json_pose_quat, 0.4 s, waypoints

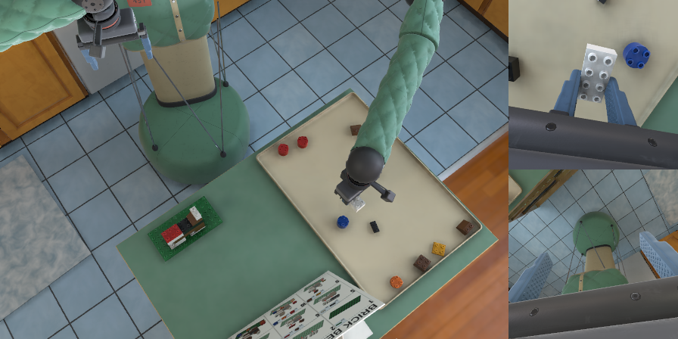R 489 -80 450, 0 0 -100, 0 -100 0, 110. L 791 410 64, 0 0 -100, 44 -90 0, 31. Camera 1204 79 1335, -40 7 -91, 22 97 -3
{"right": {"position": [0.489, -0.080, 0.450], "rotation": [0.001, 1.000, 0.000, 0.002], "gripper": 0.110}, "left": {"position": [0.791, 0.410, 0.064], "rotation": [0.000, -0.974, -0.227, -0.001], "gripper": 0.031}}

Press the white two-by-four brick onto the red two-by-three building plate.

{"right": {"position": [0.490, -0.081, 0.450]}, "left": {"position": [0.789, 0.274, 0.117], "rotation": [0.001, -1.000, -0.005, -0.001], "gripper": 0.021}}
